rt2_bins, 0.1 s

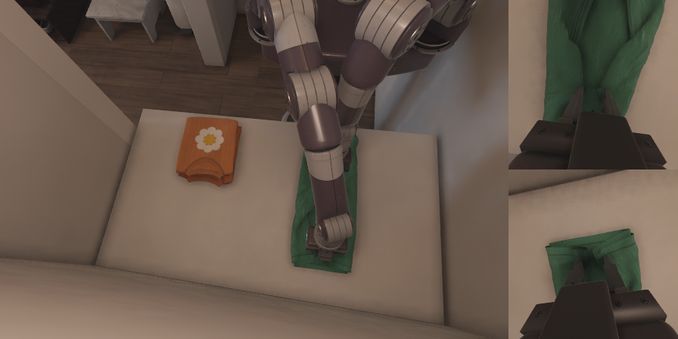R 581 0 29, 14 0 -99, 1 -100 0, 39. L 374 -1 34, 25 0 -97, 1 -100 0, 37. Base. Camera 677 -88 916, -32 -14 -94, -15 98 -9

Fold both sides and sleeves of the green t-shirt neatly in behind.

0 128 128 128 128 128 128 150 128 128 128 128 128 128 155 128 128 128
